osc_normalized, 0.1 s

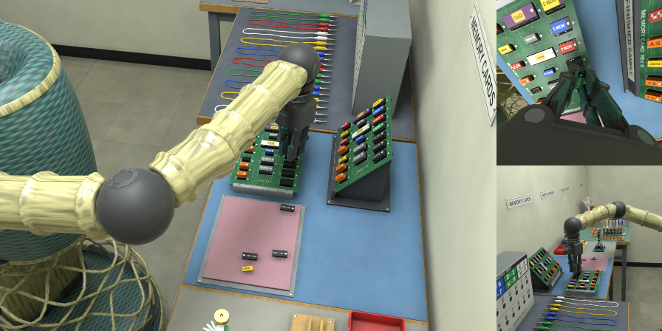R 560 372 74, 0 -1 -100, 98 -20 0, 15. Camera 989 -457 911, -40 60 -69, 83 55 0

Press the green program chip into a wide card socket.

[-0.018, 0.038, -0.027, -0.004, 0.003, -0.293, 1.00]
